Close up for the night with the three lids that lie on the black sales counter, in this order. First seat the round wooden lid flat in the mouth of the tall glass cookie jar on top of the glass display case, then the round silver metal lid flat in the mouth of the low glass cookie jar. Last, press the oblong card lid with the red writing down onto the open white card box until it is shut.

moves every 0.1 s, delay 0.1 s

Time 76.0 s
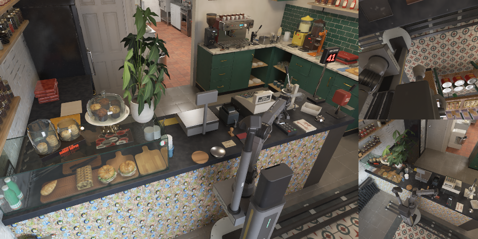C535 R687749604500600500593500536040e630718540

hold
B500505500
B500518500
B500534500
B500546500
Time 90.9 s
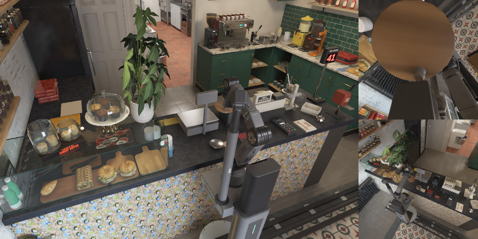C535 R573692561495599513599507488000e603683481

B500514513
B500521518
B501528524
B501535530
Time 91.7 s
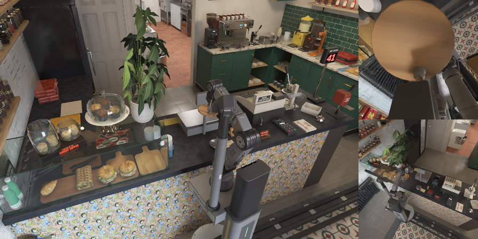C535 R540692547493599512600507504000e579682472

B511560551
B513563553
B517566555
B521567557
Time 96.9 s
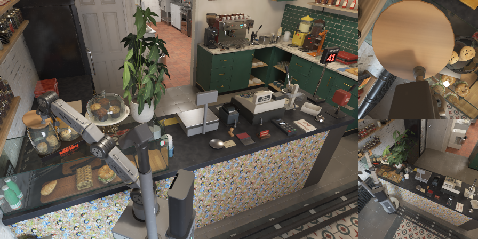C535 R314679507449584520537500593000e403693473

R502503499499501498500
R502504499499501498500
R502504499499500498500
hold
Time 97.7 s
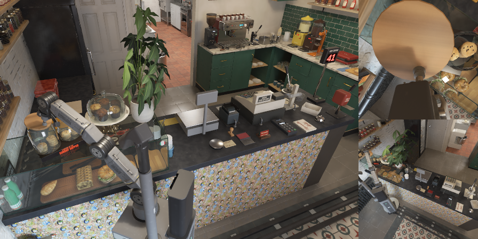C535 R315681507453586519537500593000e402693473

R499501500500500500500
hold
hold
R500499500
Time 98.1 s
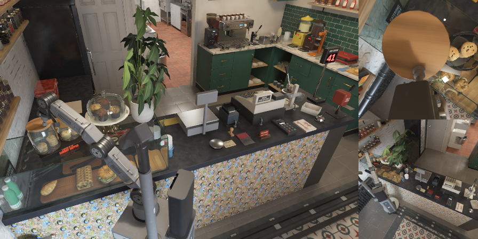C535 R315682507453586519537500593040e402693473

hold
hold
R500497500501500501500
R501492500501500503500
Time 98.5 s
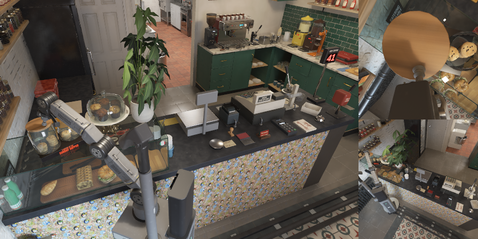C535 R315681507453586519537500593040e402693473

R500490500500501504500
R497493501499503504500
R493497502497506505500
R491499503494509507500
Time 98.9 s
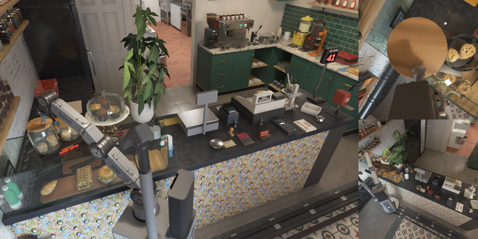C535 R314678507449583520540503592040e402694473

R491500504493512508500
R490500505492513508500
R489500504492513509500
R488501504492513509500
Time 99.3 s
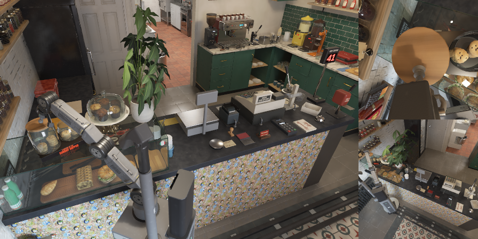C535 R309678509442578521556520580040e402694473

R489500504493513509500
R489501504493512509500
R489502504493510508500
R489504504495508506500
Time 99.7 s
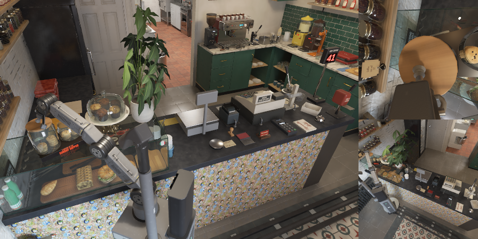C535 R305679511436573524566536566040e402693473

R488508505497505503500
R490510504
R492510504
R493509503
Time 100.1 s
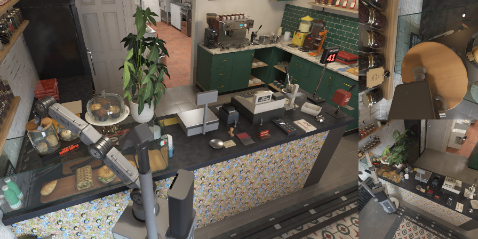C535 R301682513435572525568540562040e400695474

R493511503
R493512503
R493514503
hold
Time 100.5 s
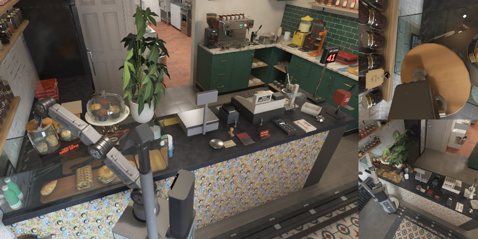C535 R300683513434571525567540562040e400696474

hold
hold
R496506502
R501498500
R508492497
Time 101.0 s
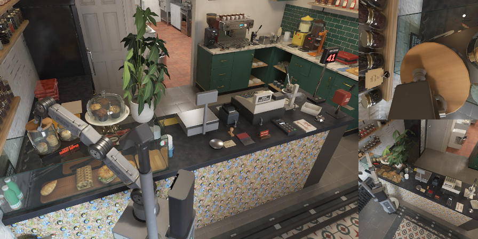C535 R300683513435572525568540562040e399696474

R516487494
R526487490
R535488487
R545490483
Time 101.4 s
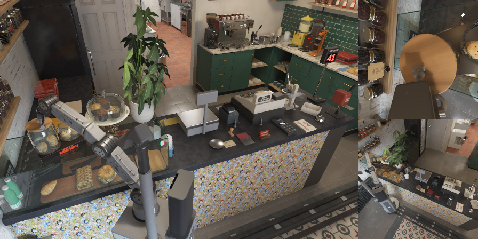C535 R309678509435572525568540562040e408689470

R550492481
R551497481499500498500
R551502481498501495500
R550506481496501491500
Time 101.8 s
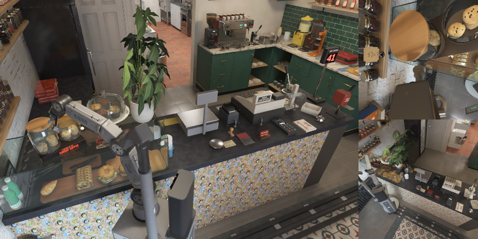C535 R333675500437574524569539561040e438676460

R550509480495501488500
R549511480494502487500
R549512481494502487500
R549513481494501487500
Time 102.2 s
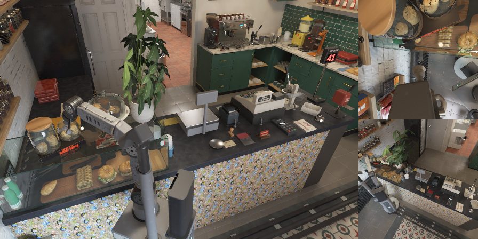C535 R353679493449584520575532557040e450675456

R549513481494501487500
R549512481495502487500
R549512481495502487500
R549512481494502487500
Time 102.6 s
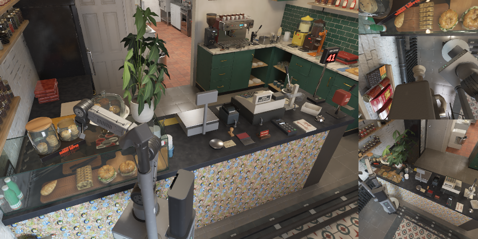C535 R377685483468594514582521553040e468677452

R549512481494502487500
R546512482494501488500
R540510485495501489500e522507497
R530508489496501491500e516506499
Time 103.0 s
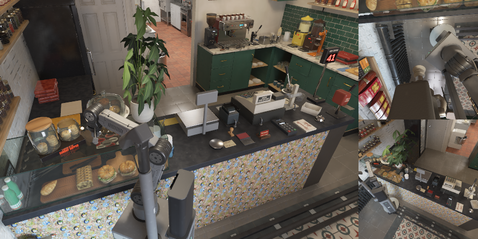C535 R397690476484599506586510550040e480680449

R520505492497501494500
R510502496
R503501499
R500500500500500499500
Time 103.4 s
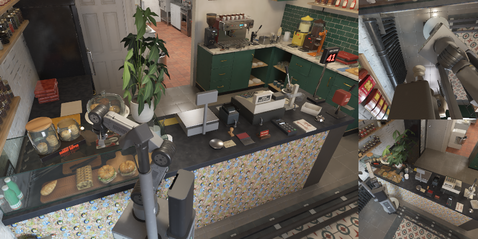C535 R403692474489599504587507549040e483681448

hold
R500500500
hold
hold
B499499498
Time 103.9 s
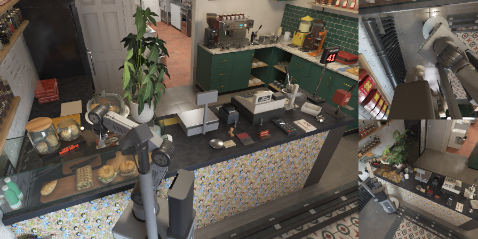C535 R403692474490599504587507549040e482681448

B498498493
B496497486
B494495479
B492492472
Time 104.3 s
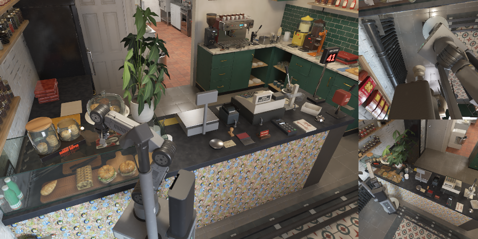C535 R405692476490599504588507546040e483681448

B490490464
B488488457
B487486451
B485483446
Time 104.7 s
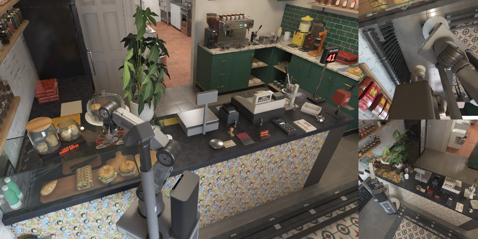C535 R414692485491599505593507536040e489681449

B484480441
B483477436
B483475431
B483472427
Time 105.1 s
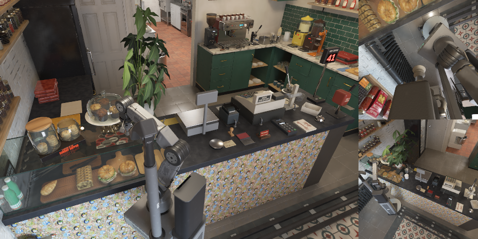C535 R432692500492599507598507518040e498681450

B484469424
B485466421
B486464419
B488462418
